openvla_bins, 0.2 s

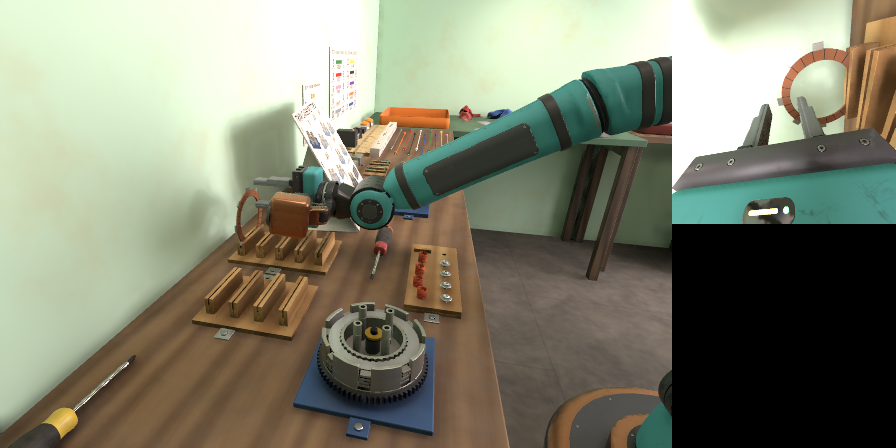R -147 -62 784, -97 -10 21, -1 92 39, 36. Camera 371, 1 -92 -39

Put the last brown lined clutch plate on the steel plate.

122 128 129 128 128 128 84
